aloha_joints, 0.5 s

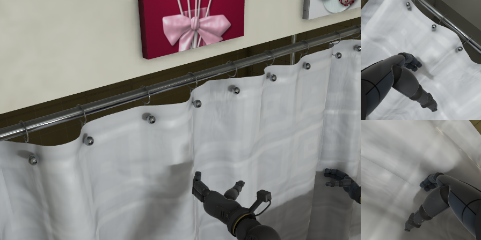R joints 16 31 7 134 16 -61 119, 498 -329 1385, 81 58 7, 58 -80 -14, 83, tips 17 -11 104, 26 92 107, 7 92 107. L joints 96 59 -14 115 64 -91 114, 369 345 1728, 71 -70 -2, -70 -71 -10, 83, tips 17 11 104, 26 -92 107, 7 -92 107. Torso joints 545. Camera -248 895 2282, 73 -53 -42, -60 -80 -4
[1.680, 1.022, -0.248, 2.010, 1.116, -1.581, 1.984, 1.00, 0.017, 0.011, 0.104, 0.026, -0.092, 0.107, 0.007, -0.092, 0.107, 0.276, 0.548, 0.122, 2.344, 0.285, -1.056, 2.078, 1.00, 0.017, -0.011, 0.104, 0.026, 0.092, 0.107, 0.007, 0.092, 0.107, 0.545]

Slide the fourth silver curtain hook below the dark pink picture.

[1.855, 0.974, -0.358, 1.911, 1.048, -1.686, 1.920, 0.96, 0.017, 0.006, 0.106, 0.026, -0.088, 0.107, 0.007, -0.089, 0.107, 0.276, 0.548, 0.122, 2.344, 0.286, -1.056, 2.078, 1.00, 0.017, -0.011, 0.104, 0.026, 0.092, 0.107, 0.007, 0.092, 0.107, 0.545]
